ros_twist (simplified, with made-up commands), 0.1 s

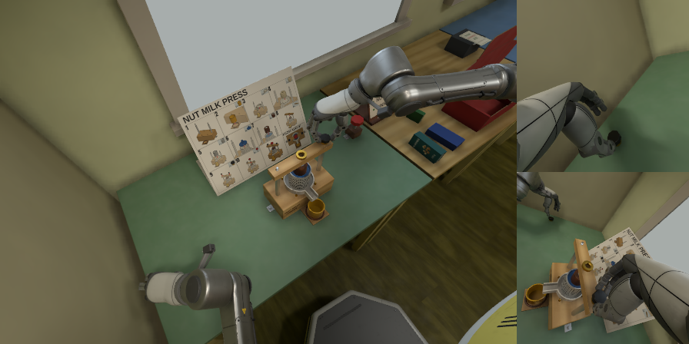R 603 -52 237, 0 0 -100, 58 82 0, 21, tips 15 28 134, 26 66 135, 6 65 135, -11 46 60. L 494 510 68, 23 15 -96, -42 -87 -24, 59, tips 12 -13 134, 26 -88 136, 7 -89 136, -11 -43 71. Base. Camera 238 307 789, 53 -20 -83, -46 -89 -7

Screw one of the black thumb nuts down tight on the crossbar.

right_twist: {linear: {x: 0.000, y: 0.000, z: 0.000}, angular: {x: 0.00, y: 0.01, z: -0.72}}
right_gripper: {position: 0.006}
right_thumb: {thumb_x: 0.000, thumb_y: 0.000, thumb_z: 0.000}
right_index: {index_x: 0.000, index_y: 0.000, index_z: 0.000}
right_middle: {middle_x: 0.000, middle_y: 0.000, middle_z: 0.000}
right_ring: {ring_x: 0.000, ring_y: 0.000, ring_z: 0.000}
left_twist: {linear: {x: 0.000, y: 0.000, z: 0.000}, angular: {x: 0.00, y: 0.00, z: 0.00}}
left_gripper: {position: 0.059}
left_thumb: {thumb_x: 0.000, thumb_y: 0.000, thumb_z: 0.000}
left_index: {index_x: 0.000, index_y: 0.000, index_z: 0.000}
left_middle: {middle_x: 0.000, middle_y: 0.000, middle_z: 0.000}
left_ring: {ring_x: 0.000, ring_y: 0.000, ring_z: 0.000}
cmd_vel: {linear: {x: 0.000, y: 0.000}, angular: {z: 0.00}}
